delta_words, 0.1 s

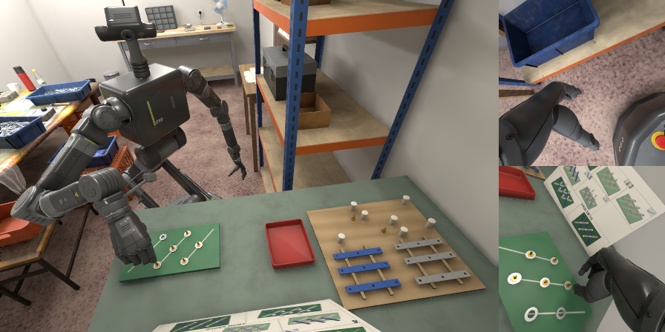R -300 551 307, 0 100 0, 60 0 -80, 9, tips 15 29 124, 16 64 125, 6 43 74, -9 40 66, -22 39 59. L -166 1125 1214, -47 84 -27, -81 -53 -24, 96, tips 15 12 123, 21 -106 124, 4 -106 125, -13 -107 122, -28 -104 102. Base. Camera 1472, -4 65 76, 100 6 0

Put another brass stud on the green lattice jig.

R right 13 near 1 cw 1 open 1t500500500i500500500m500500499r500500499l500500500 L right 0 B500500500
